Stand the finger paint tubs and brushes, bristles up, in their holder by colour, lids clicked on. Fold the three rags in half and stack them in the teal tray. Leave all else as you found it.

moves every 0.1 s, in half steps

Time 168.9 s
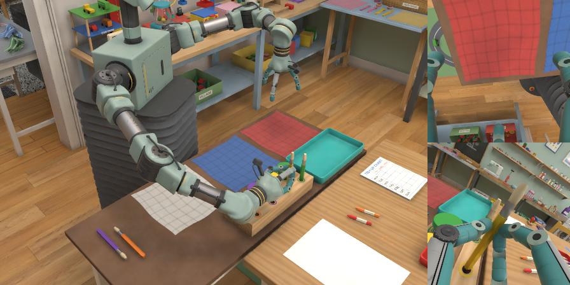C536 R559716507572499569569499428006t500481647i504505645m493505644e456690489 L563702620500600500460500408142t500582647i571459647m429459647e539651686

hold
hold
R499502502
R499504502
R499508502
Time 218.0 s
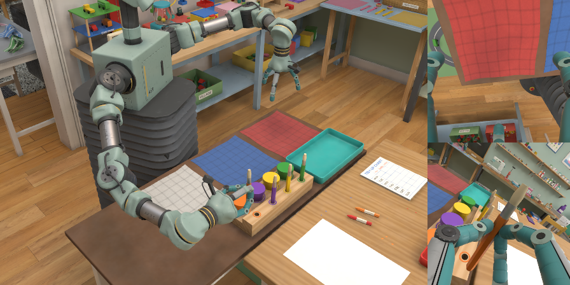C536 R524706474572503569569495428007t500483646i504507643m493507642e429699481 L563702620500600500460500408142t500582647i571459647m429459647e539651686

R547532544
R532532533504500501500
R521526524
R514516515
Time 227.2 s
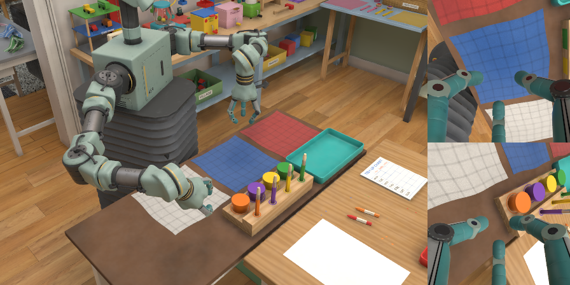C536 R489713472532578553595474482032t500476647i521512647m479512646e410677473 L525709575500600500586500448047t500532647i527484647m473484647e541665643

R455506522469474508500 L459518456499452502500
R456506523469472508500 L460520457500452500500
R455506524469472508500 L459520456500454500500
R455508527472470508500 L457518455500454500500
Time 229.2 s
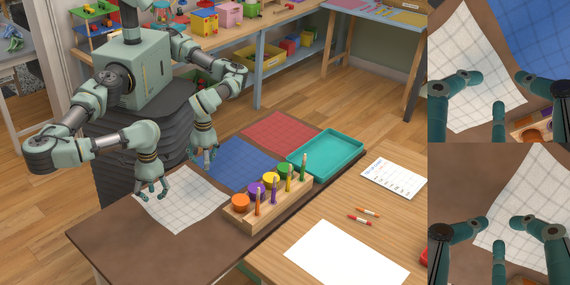C536 R448731497500600500573500568032t500476647i521512647m479512646e383671477 L489730538500600500576500565047t500532647i527484647m473484647e519681602

R496524507 L492526491e480510483
hold
L502502501
L502500501
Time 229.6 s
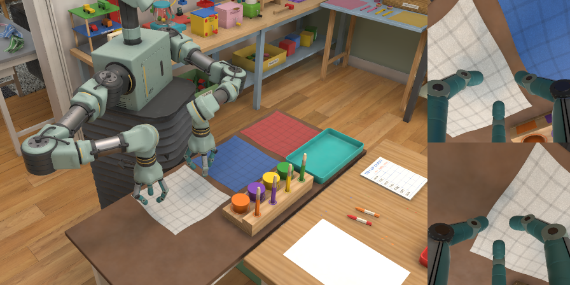C536 R447735499500600500573500568032t500476647i521512647m479512646e382671477 L487735536500600500573500568047t500532647i527484647m473484647e517683601

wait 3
L503500503
R504498501 L505500504
hold
hold
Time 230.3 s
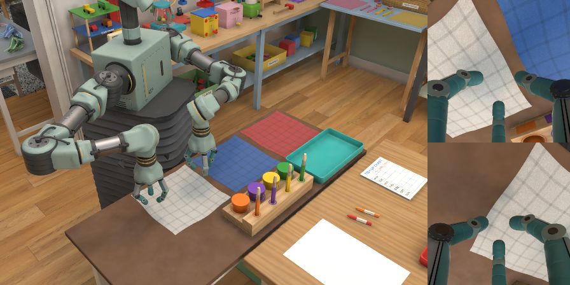C536 R447735499500600501573500568032t500476647i521512647m479512646e382671477 L488735536500600500574500568047t500532647i527484647m473484647e517683601

hold
R503512500t500496500i504502500m496502500 L502512501
R503524500t500492500i507504500m493504500 L502526501
R503536500 L502538501
R503538500 L504540501
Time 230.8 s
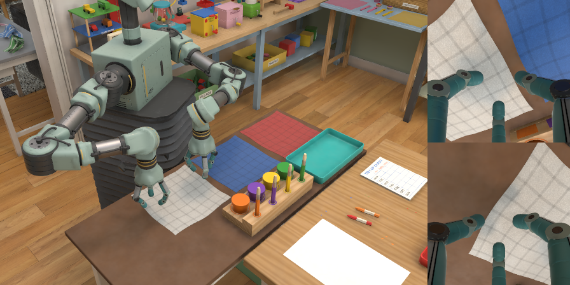C536 R447737498500600501574500568043t500470647i525515647m475515646e383672477 L488737536500600500574500568047t500532647i527484647m473484647e517685601

R503538500 L504538501
R502538501 L503538503
R503538503 L502538501
R503538503 L502540501
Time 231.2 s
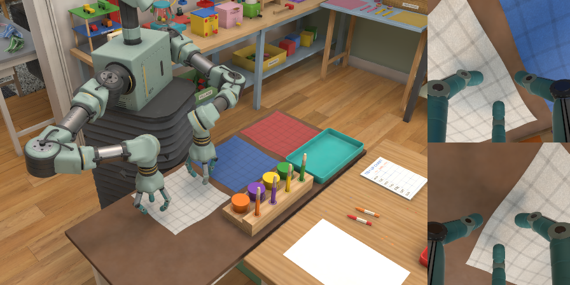C536 R447745498500600501573500568048t500468647i528516647m472516646e383673477 L488745536500600500574500568047t500532647i527484647m473484647e516689602

R502532501 L502534501
R502526501 L502528501
Le489502491
R503508503
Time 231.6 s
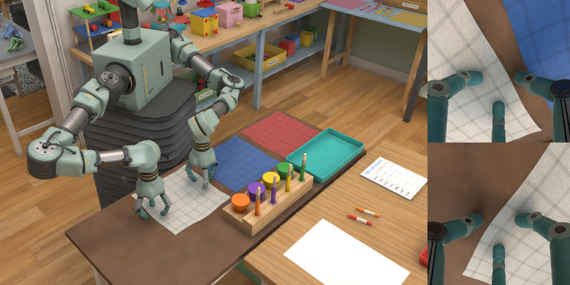C536 R447749498500600501573500568048t500468647i528516647m472516646e384674477 L488750536500600500574500568047t500532647i527484647m473484647e516692602

L503504503
Lm499500500
hold
Rt500504500i497498500m503499500 Lt500495500i496502500m503502500
R504502501t500505500i496498500m504498500 L502504501t500494500m504502500
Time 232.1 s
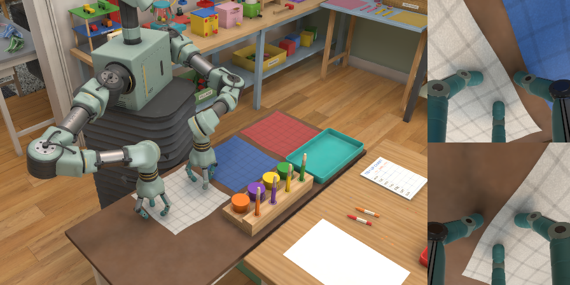C536 R447750498500600501573499568046t500470647i528515646m472516646e384674477 L488750536500600500574500568045t500529647i527484647m473484647e516692602

Rt500505500 L500504500t500494500i496503500
R506502502t500505500i496498500m504498500 L500504500t500494500i495503500m505503500
R506502502t500505500i495498500m504498500 L501504498t500494500i495503500m504503500
R507502504t500505500m504498500 L501504498t500494500i494502500m505502500
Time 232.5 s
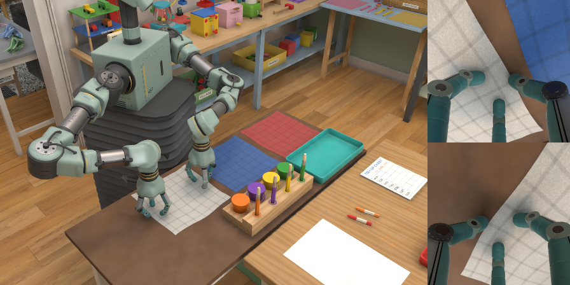C536 R447750499500600501573499568038t500476647i527514647m475513646e385675476 L487750536500600500574500568036t500522647i526486647m476487647e515692602

Rt500505500i494499500m504498500 L500504497t500494500i499500500m505502500
R507504504t500505500i494499500m504498500 Lt500495500i499499499m505502500
Rt500505500i496501500m504498500 L500504497t500494500m505503500
R509504502t500505500i498502499m505498500 L498504499t500494500m505503500
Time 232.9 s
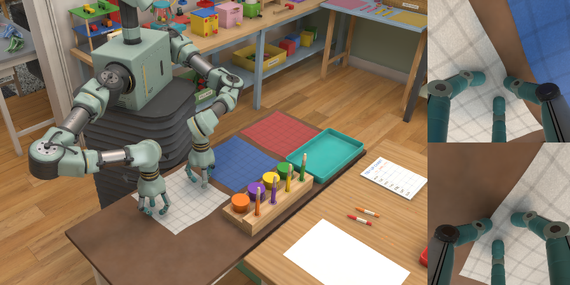C536 R448750499500600501573499568030t500483647i526511647m479511647e385675476 L487750535500600500574500568028t500515647i525486647m480489647e515691601

R509504502t500505500 L497504500t500494500m506503500
Rt500505500m505498500 L497504500t500494499m502500499
R505502507t500505500m504499500 L497504500t500494499
R505502507t500506499m505499500 L494504500t500494499
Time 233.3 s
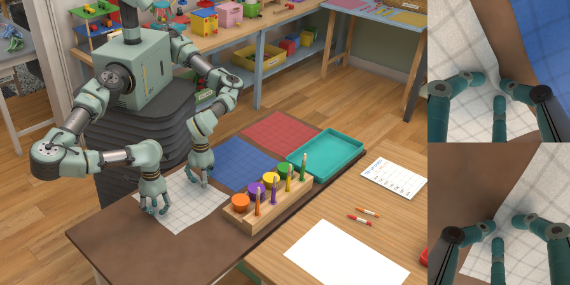C536 R449750499500600500574500568024t500488647i524514646m482509647e386675476 L487750534500600500573500568023t500509647i525486646m482490646e515691601

R505502507t500506500m505499500 L496504499t500497500m501499500
R505502507t500506500m505499500 L496504499t500495497i493504498m508504497
Rt500505500m505499500 L496504499t500489493i485508494m515508493
Rt500501499m505498500 Lt500485491i480511491m519511489
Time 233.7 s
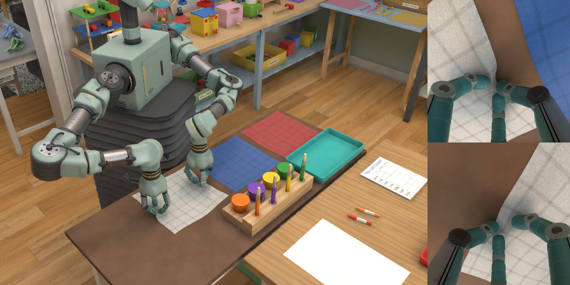C536 R449749500500600500574500568018t500492648i524514646m486508647e387676476 L486750534500600500574500568011t500504645i519489644m487492644e514692600

Rm505497500 Li486508493m515509491
R503504505m505497499 Lt500491495
Rt500502499m502500499 Li492505496
Rt500508497i493496498m509496495
Rt500513493i485492494m515492490 Lt500491495
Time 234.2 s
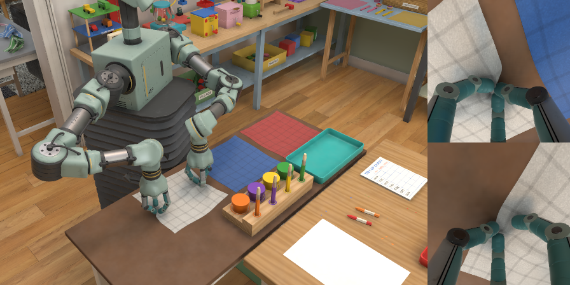C536 R449750500500600500574500568014t500493646i523513646m490506646e387676476 L486750534500600500573500568004t500502643i513492642m489493644e514691600

R502502504t500515492i482490492m518490488
Rt500514492m517489489
Lm514509492
Rm517487489
Rt500513493i497498499
R502494501 L500498503t500490495i491506496
